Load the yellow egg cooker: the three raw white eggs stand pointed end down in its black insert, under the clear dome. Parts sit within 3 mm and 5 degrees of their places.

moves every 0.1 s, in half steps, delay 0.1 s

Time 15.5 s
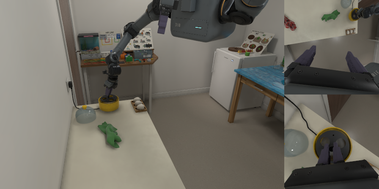C526 R434664577467592521552499585015e480558626 L519534473485597518509484598094e584467409

R500518500
R502518499
R500514500
R500510500
R500508500
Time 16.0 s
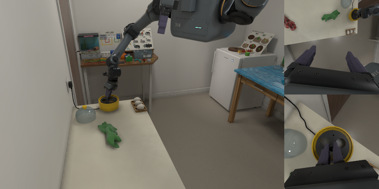C526 R434668578467592521552499585015e480560625 L519534473485597518509484598094e584467409

hold
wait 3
R500500500500500500516
hold
hold
hold
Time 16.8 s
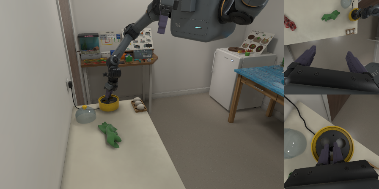C526 R434668578467592521552499585017e480560625 L519534473485597518509484598094e584467409

hold
hold
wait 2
R502494499500500500517
R504488499
R513486497500496500500
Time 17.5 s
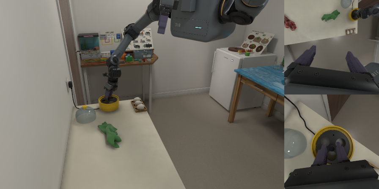C526 R434668577467592521552499585031e480560625 L519534473485597518509484598094e584467409

R525488492500492500500
R545492492500484500500
R564496489500476503500
R584506485500468503500
R598514481500462503500
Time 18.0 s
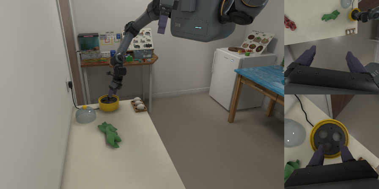C526 R446665575463591516539500592048e481554630 L519534473485597518509484598094e584467409

R606512480500460503500
R607510482500460503500
R605508483498460504500
R607506482498460504500
R600508483499462506500
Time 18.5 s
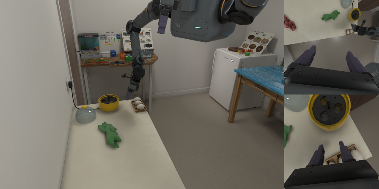C526 R476668570458591501501500600048e484556631 L519534473485597518509484598094e584467409

R591512482499464506500
R574514486498470504500
R554514490498478504500
R533514493500486503500
R517514496500492500500
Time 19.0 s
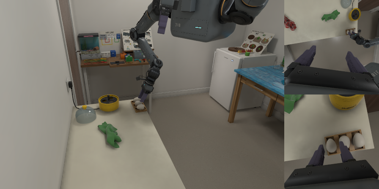C526 R497671567457589488474500597048e491566628 L519534473485597518509484598094e584467409

R504510499
hold
hold
hold
R499504498
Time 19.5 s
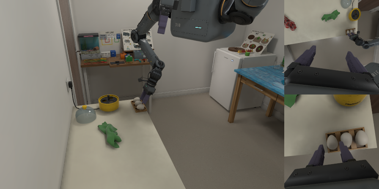C526 R498673566457589487472500596048e492567628 L519534473485597518509484598094e584467409

R496512498
R494520499500502500500
R494526499
R495532497500502500500
R492534496
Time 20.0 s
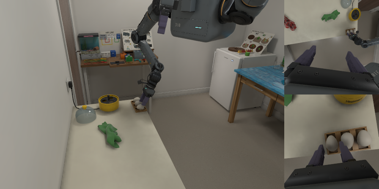C526 R497678566457589488473500596048e492569626 L519534473485597518509484598094e584467409

R492528499
R494522499
R499516498
R499510498
hold
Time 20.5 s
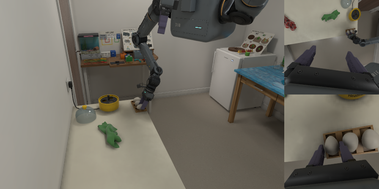C526 R496685565457589488473500596048e494572624 L519534473485597518509484598094e584467409

hold
hold
R500500500500500500497
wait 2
R500500500500500500497
hold
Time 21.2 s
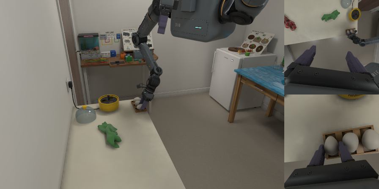C526 R495685565457589488473500596043e494572624 L519534473485597518509484598094e584467409

R500500500500500500497
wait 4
R500494500
R499486498497502500500
R497476500493508498500
R494468502489514493500
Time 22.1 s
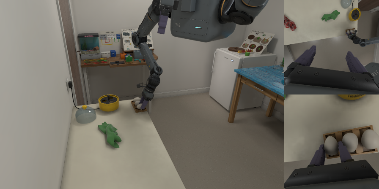C526 R495684565457589487474501596043e493571625 L519534473485597518509484598094e584467409

R488458502482520491500
R484452503475528489500
R480452504467534485500
R471452503463540484500
R463456505460544483500
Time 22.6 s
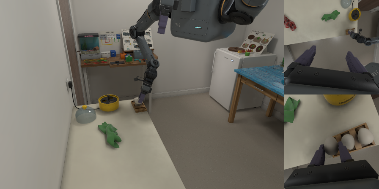C526 R491671566462589477501526597043e487556634 L519534473485597518509484598094e584467409

R458460503459544485500
R455464506460544483500
R451470507460544483500
R448474506459544485500
R448476506459544485500
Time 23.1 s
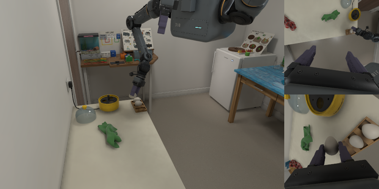C526 R479661567462583459545555570043e483543638 L519534473485597518509484598094e584467409

R444478507459544485500
R443482506460544483500
R444486507460544483500
R442486509460546483500
R442490509460546483500
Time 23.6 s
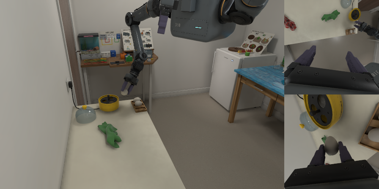C526 R463656569454571447574564520043e482540638 L519534473485597518509484598094e584467409

R441492507460544486500
R444494507460544483500
R442494509460546483500
R440496508460546483500
R442500509460546483500
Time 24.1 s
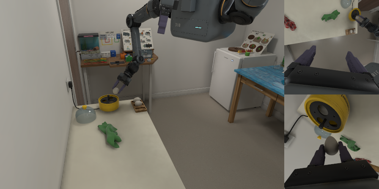C526 R447654571440558445580548463043e484545638 L519534473485597518509484598094e584467409

R442502509460544483500e505528491
R444506507460544483500
R447510508463542486500
R454516507467538488500
R464516506472530492500
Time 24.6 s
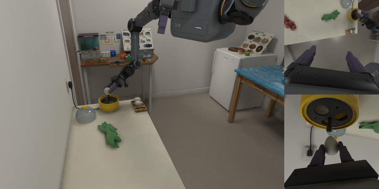C526 R431655574426549453560514421043e487554635 L519534473485597518509484598094e584467409

R471514506479522497500
R483512504487514497500
R493510501493508498500
hold
hold
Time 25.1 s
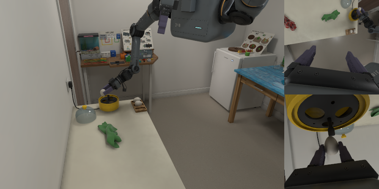C526 R426659574421545458547500412043e490560633 L519534473485597518509484598094e584467409

hold
hold
R500500500
R500506500
R500516500
R500528500
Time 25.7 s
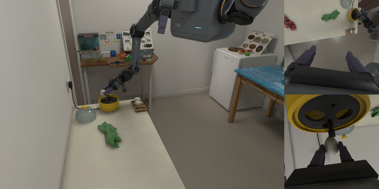C526 R426661574421545458547500412043e490561632 L519534473485597518509484598094e584467409

R500540500
R500542500
R500536500
R500528500
R500520500
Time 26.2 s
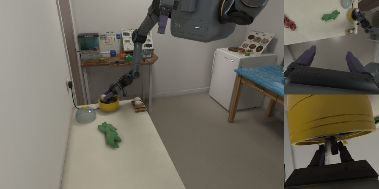C526 R426671574421545458547500412043e494570627 L519534473485597518509484598094e584467409

R500510500
hold
hold
R500500500
hold
R500500500500500500505
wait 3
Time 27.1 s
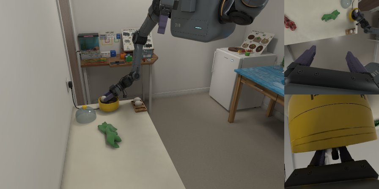C526 R426672574421545458547500412047e495571626 L519534473485597518509484598094e584467409

hold
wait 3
R503496503
R508492504
R519488508502500499500
R533484512502502496500
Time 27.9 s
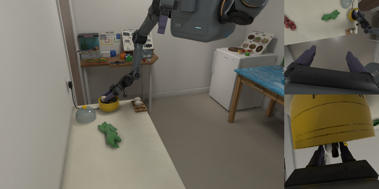C526 R428670575421545458547500412048e495569628 L519534473485597518509484598094e584467409

R551480518504504492500e493464529
R567480522504506489500e494458531
R586486525506508485500
R604492529508508481500
R611496531508510478500
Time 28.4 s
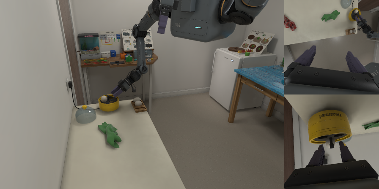C526 R449666582426557466541499409048e495559636 L519534473485597518509484598094e584467409

R611500531509512477500
R614504531509512477500 L500500500
R614508531509510477500
R603514527509510480500e516502507
R585520521506510482500
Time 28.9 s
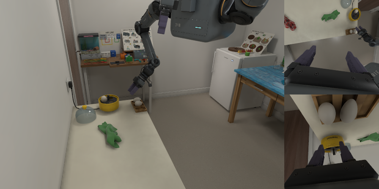C526 R480668591437575479531500405048e499555641 L519534473485597518509483598094e584467409

R564522515504508486500
R547522513504504489500
R525518508503502495500
R508514504
hold
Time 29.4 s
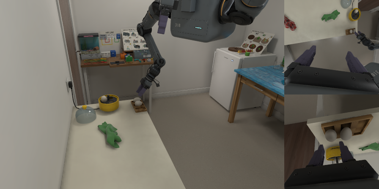C526 R491673593443581484527500404048e503558641 L519534473485597518509484598094e584467409

hold
R500500500500500497500
hold
R497500500500500500500
hold
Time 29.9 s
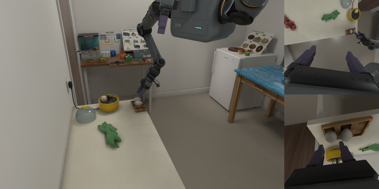C526 R491673593444581484527500404048e503557641 L519534473485597518509484598094e584467409

R499504498
R499512498
R496520498
R493526498
R493532498
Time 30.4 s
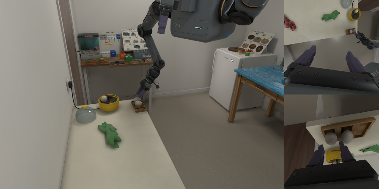C526 R490676593444581484527500404048e504559640 L519534473485597518509484598094e584467409

R493534498
R493528498
R493522498
R496516498
R497510500
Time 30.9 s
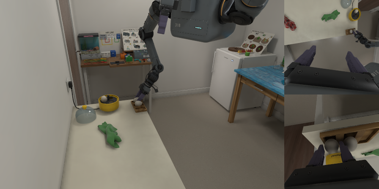C526 R488684592443581484527500404048e506564638 L519534473485597518509484598094e584467409

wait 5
R501500502
hold
hold
hold
R500500500500500500497
hold
hold
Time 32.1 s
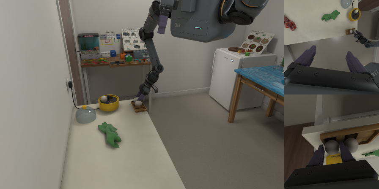C526 R488685593444581484527500404048e506565637 L519534473485597518509484598094e584467409

R500500500500500500497
hold
R500500500500500500497
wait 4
R500494500
R500486500503498500500
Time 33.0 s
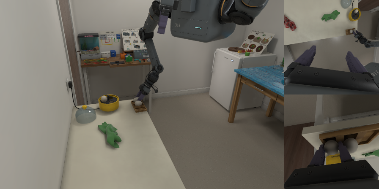C526 R488685593444581484527500404043e506565637 L519534473485597518509484598094e584467409

R497478500509494498500
R495470497513488497500
R488462495522478495500
R485458491531472493500
R477460488536466494500
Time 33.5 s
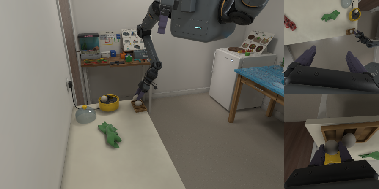C526 R486677592448585489539512409043e498556640 L519534473485597518509484598094e584467409

R471464487541460493500
R464468485543458493500
R462472485545456494500
R462476482546456493500
R459480482546458493500
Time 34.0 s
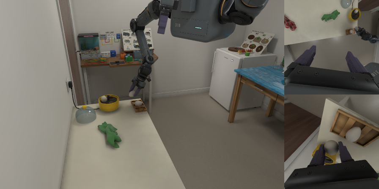C526 R477668588455589506571540443043e488550638 L519534473485597518509484598094e584467409

R455482480545458494500
R458484480545456494500
R455486480546456493500
R455488480546458493500
R455490480543458493500
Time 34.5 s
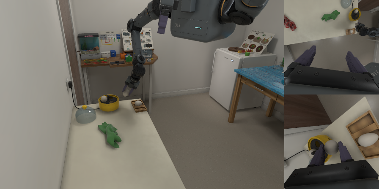C526 R466663583453585524587549492043e484553634 L519534473485597518509484598094e584467409

R455490480543458493500
R455490480546458493500
R455492477546458493500
R454492478545456492500
R455492480543458493500
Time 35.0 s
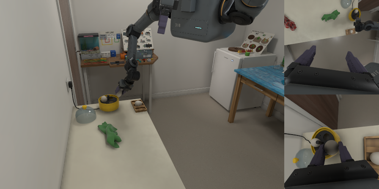C526 R452660577445574539579532552043e481563623 L519534473485597518509484598094e584467409

R456492482543460496500
R461496481539464497500
R467498485530472499500
R478500489523480499500
R486500493516486500500
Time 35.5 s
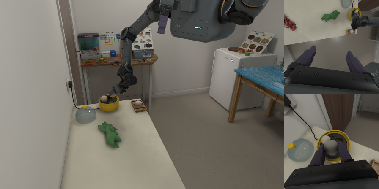C526 R442659572433561543557505582043e473565612 L519534473485597518509484598094e584467409

R492502496507492499500
hold
hold
hold
R500510500
